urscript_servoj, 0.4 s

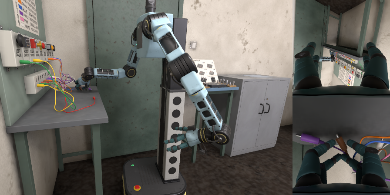R joints 10 11 -17 87 -42 -80 -10, 534 -355 857, 42 -72 -55, 87 50 2, 24, tips 19 -20 131, 19 20 131, -19 6 127, -19 -6 127. L joints -14 50 -118 43 67 98 -97, 3 366 724, 64 -67 -39, 68 72 -12, 112, tips 19 66 131, 19 -66 131, -19 -66 131, -19 66 131. Torso joints 761. Base. Camera 290 1053 1101, -20 -95 -24, -98 20 2
servoj([0.1795, 0.1861, -0.3033, 1.5175, -0.7297, -1.4013, -0.1708]) # right
rq_move(199) # right
set_thumb([0.019, -0.020, 0.131]) # right
set_index([0.019, 0.020, 0.131]) # right
set_middle([-0.019, 0.006, 0.127]) # right
set_ring([-0.019, -0.006, 0.127]) # right
servoj([-0.2360, 0.8741, -2.0578, 0.7428, 1.1632, 1.7036, -1.6954]) # left
rq_move(0) # left
set_thumb([0.019, 0.066, 0.131]) # left
set_index([0.019, -0.066, 0.131]) # left
set_middle([-0.019, -0.066, 0.131]) # left
set_ring([-0.019, 0.066, 0.131]) # left
set_torso([0.761])
set_base([0.000, 0.000, 0.0000])

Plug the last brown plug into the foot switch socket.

servoj([0.1872, 0.1911, -0.2966, 1.5046, -0.7218, -1.3899, -0.1720]) # right
rq_move(211) # right
set_thumb([0.019, -0.015, 0.131]) # right
set_index([0.019, 0.015, 0.131]) # right
set_middle([-0.019, 0.013, 0.131]) # right
set_ring([-0.019, -0.012, 0.131]) # right
servoj([-0.2355, 0.8748, -2.0579, 0.7443, 1.1631, 1.7029, -1.6963]) # left
set_base([0.000, 0.000, -0.0001])
